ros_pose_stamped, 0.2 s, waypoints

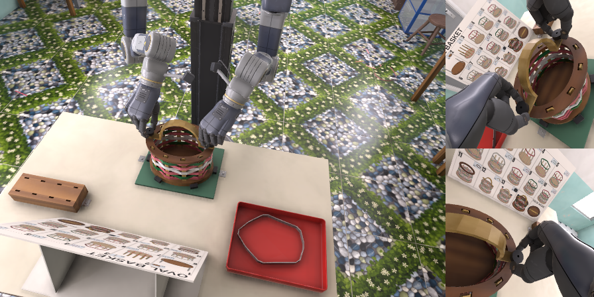R 415 -90 152, 0 0 -100, 96 -28 0, 10, tips 15 30 124, 16 64 125, 6 45 62, -10 43 56, -22 42 51. L 416 95 152, 0 0 -100, -81 59 0, 9, tips 15 -31 124, 15 -65 125, 7 -45 62, -10 -43 56, -22 -41 51. Base. Camera 977 170 813, -63 -5 -77, -16 98 7
right_pose: {position: {x: 0.4150, y: -0.0896, z: 0.1521}, orientation: {x: -0.801, y: -0.599, z: -0.001, w: 0.001}}
right_gripper: {position: 0.0098}
right_thumb: {thumb_x: 0.0151, thumb_y: 0.0301, thumb_z: 0.1243}
right_index: {index_x: 0.0158, index_y: 0.0643, index_z: 0.1250}
right_middle: {middle_x: 0.0064, middle_y: 0.0455, middle_z: 0.0625}
right_ring: {ring_x: -0.0099, ring_y: 0.0433, ring_z: 0.0555}
right_little: {little_x: -0.0218, little_y: 0.0421, little_z: 0.0509}
left_pose: {position: {x: 0.4161, y: 0.0952, z: 0.1525}, orientation: {x: 0.452, y: -0.892, z: -0.002, w: 0.001}}
left_gripper: {position: 0.0092}
left_thumb: {thumb_x: 0.0152, thumb_y: -0.0309, thumb_z: 0.1238}
left_index: {index_x: 0.0150, index_y: -0.0651, index_z: 0.1247}
left_middle: {middle_x: 0.0065, middle_y: -0.0452, middle_z: 0.0624}
left_ring: {ring_x: -0.0099, ring_y: -0.0431, ring_z: 0.0559}
left_little: {little_x: -0.0218, little_y: -0.0413, little_z: 0.0512}
base: {forward: 0.0000, left: 0.0000, turn_left: 0.000}

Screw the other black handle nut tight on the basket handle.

right_pose: {position: {x: 0.4153, y: -0.0896, z: 0.1517}, orientation: {x: -0.887, y: -0.462, z: 0.000, w: 0.001}}
right_gripper: {position: 0.0000}
right_thumb: {thumb_x: 0.0162, thumb_y: 0.0426, thumb_z: 0.1209}
right_index: {index_x: 0.0175, index_y: 0.0509, index_z: 0.1211}
right_middle: {middle_x: 0.0064, middle_y: 0.0446, middle_z: 0.0633}
right_ring: {ring_x: -0.0100, ring_y: 0.0436, ring_z: 0.0553}
right_little: {little_x: -0.0210, little_y: 0.0412, little_z: 0.0509}
left_pose: {position: {x: 0.4173, y: 0.0954, z: 0.1519}, orientation: {x: 0.302, y: -0.953, z: 0.002, w: 0.002}}
left_gripper: {position: 0.0000}
left_thumb: {thumb_x: 0.0153, thumb_y: -0.0417, thumb_z: 0.1208}
left_index: {index_x: 0.0167, index_y: -0.0535, index_z: 0.1216}
left_middle: {middle_x: 0.0066, middle_y: -0.0452, middle_z: 0.0623}
left_ring: {ring_x: -0.0100, ring_y: -0.0433, ring_z: 0.0556}
left_little: {little_x: -0.0214, little_y: -0.0414, little_z: 0.0513}
base: {forward: -0.0001, left: -0.0004, turn_left: 0.000}
